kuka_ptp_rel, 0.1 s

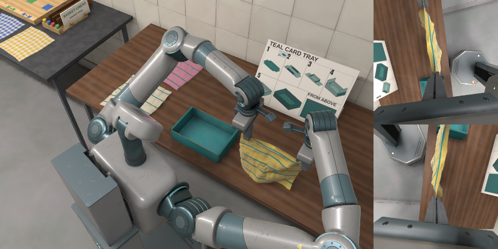R joints 144 64 -112 114 -63 99 127, 473 -377 258, 13 3 -99, 97 20 14, 2. L joints 128 -5 -85 91 120 -92 19, 422 -165 272, 14 2 -99, -97 -20 -14, 2. Torso joints 508. Base. Camera -228 -602 1257, 41 49 -77, 73 -68 -4

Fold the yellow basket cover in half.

R: PTP_REL {A1 -1.45, A2 -0.83, A3 -0.50, A4 -0.70, A5 -0.62, A6 -0.69, A7 -0.72}
R: GRIP(4.6)
L: PTP_REL {A1 -0.79, A2 -0.04, A3 -0.75, A4 0.19, A5 -0.18, A6 0.59, A7 -0.23}
L: GRIP(5.3)
